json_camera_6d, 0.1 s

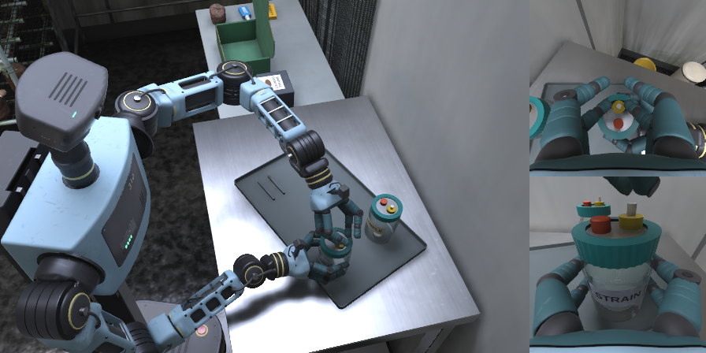R 173 191 1195, 94 -13 31, 30 74 -60, 71, tips 19 -44 131, 19 43 131, -19 43 131, -19 -44 131. L 184 136 1101, 43 90 13, -83 44 -35, 17, tips 19 15 131, 19 -18 131, -19 -17 131, -19 17 131. Base. Camera 1118, -1 -63 -78
{"right": {"position": [0.173, 0.191, 1.195], "rotation": [0.154, -0.662, -0.734, 0.302, 0.738, -0.603], "gripper": 0.071, "thumb": [0.019, -0.044, 0.131], "index": [0.019, 0.043, 0.131], "middle": [-0.019, 0.043, 0.131], "ring": [-0.019, -0.044, 0.131]}, "left": {"position": [0.184, 0.136, 1.101], "rotation": [0.371, -0.040, -0.928, -0.825, 0.443, -0.350], "gripper": 0.017, "thumb": [0.019, 0.015, 0.131], "index": [0.019, -0.018, 0.131], "middle": [-0.019, -0.017, 0.131], "ring": [-0.019, 0.017, 0.131]}, "base": [0.000, 0.000, 0.000]}

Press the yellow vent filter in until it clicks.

{"right": {"position": [0.172, 0.191, 1.195], "rotation": [0.153, -0.663, -0.733, 0.302, 0.737, -0.604], "gripper": 0.056, "thumb": [0.019, -0.021, 0.129], "index": [0.018, 0.009, 0.124], "middle": [-0.020, 0.008, 0.124], "ring": [-0.020, -0.008, 0.124]}, "left": {"position": [0.186, 0.134, 1.102], "rotation": [0.371, -0.041, -0.928, -0.825, 0.443, -0.349], "gripper": 0.008, "thumb": [0.019, 0.009, 0.131], "index": [0.019, -0.015, 0.131], "middle": [-0.019, -0.013, 0.131], "ring": [-0.019, 0.012, 0.131]}, "base": [0.000, 0.000, 0.000]}
